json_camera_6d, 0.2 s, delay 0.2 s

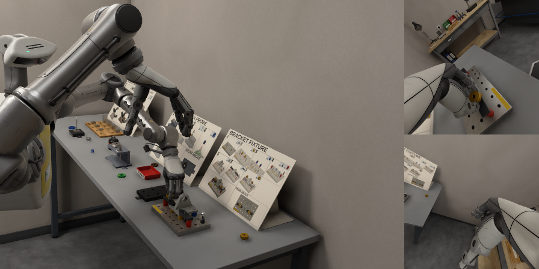R -99 -13 911, -8 95 31, 97 0 24, 104, tips 9 -10 133, 25 112 135, 7 113 135, -11 113 131. L -122 234 1644, -6 95 31, -43 -31 85, 21, tips 15 -31 134, 26 -69 136, 6 -66 135, -11 -47 60. Base. Camera 815, 7 -95 -31
{"right": {"position": [-0.099, -0.013, 0.911], "rotation": [-0.230, -0.317, 0.920, 0.970, -0.001, 0.242], "gripper": 0.104, "thumb": [0.009, -0.010, 0.133], "index": [0.025, 0.112, 0.135], "middle": [0.007, 0.113, 0.135], "ring": [-0.011, 0.113, 0.131]}, "left": {"position": [-0.122, 0.234, 1.644], "rotation": [-0.903, 0.076, -0.423, -0.425, -0.306, 0.852], "gripper": 0.021, "thumb": [0.015, -0.031, 0.134], "index": [0.026, -0.069, 0.136], "middle": [0.006, -0.066, 0.135], "ring": [-0.011, -0.047, 0.060]}, "base": [0.000, 0.000, 0.000]}

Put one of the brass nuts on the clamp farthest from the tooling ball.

{"right": {"position": [-0.099, -0.013, 0.913], "rotation": [-0.230, -0.317, 0.920, 0.970, 0.000, 0.243], "gripper": 0.104, "thumb": [0.009, -0.010, 0.133], "index": [0.025, 0.112, 0.135], "middle": [0.007, 0.113, 0.135], "ring": [-0.011, 0.113, 0.131]}, "left": {"position": [-0.123, 0.234, 1.643], "rotation": [-0.944, -0.165, 0.287, 0.323, -0.265, 0.909], "gripper": 0.006, "thumb": [0.015, -0.048, 0.129], "index": [0.024, -0.057, 0.132], "middle": [0.006, -0.062, 0.133], "ring": [-0.012, -0.046, 0.060]}, "base": [0.000, 0.000, 0.000]}
